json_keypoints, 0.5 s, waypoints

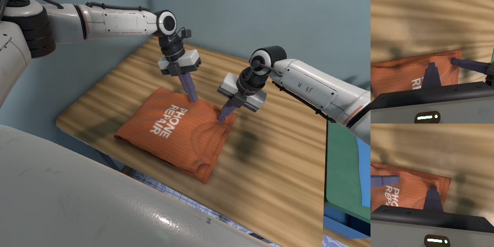R 540 68 820, 1 27 -96, -2 -96 -27, 0. L 559 185 849, -2 -40 -91, 3 -91 40, 0. Base. Head 24 54. Camera 135 30 1314, 53 24 -81, 41 -91 0
{"right": {"points": [538.9, 36.1, 935.4, 539.9, 77.9, 822.5, 539.6, 58.6, 817.1]}, "left": {"points": [561.2, 233.7, 958.8, 559.0, 176.2, 853.1, 558.5, 194.5, 845.0]}, "base": [0.0, 0.0, 0.000], "head": [0.421, 0.950]}

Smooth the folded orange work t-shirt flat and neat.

{"right": {"points": [539.2, 35.0, 929.8, 540.0, 75.9, 816.5, 539.6, 56.6, 811.3]}, "left": {"points": [561.2, 232.2, 939.5, 559.3, 174.7, 833.7, 558.7, 193.0, 825.7]}, "base": [0.0, 0.0, -0.001]}
